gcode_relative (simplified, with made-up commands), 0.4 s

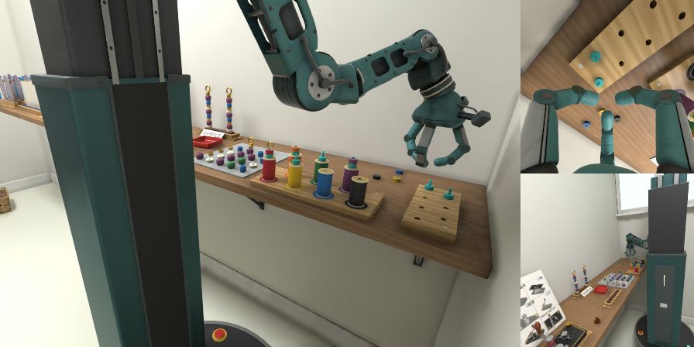R 373 386 77, -1 -1 -100, -96 -29 1, 27, tips 0 -22 136, 19 11 137, -19 11 136. Base. Camera 373 -322 278, -49 80 -36, 85 53 3

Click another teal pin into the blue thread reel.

G91 G1 X12.6 Y5.7 Z-46.2 A-0.1 B0.0 C-0.3 S26.6
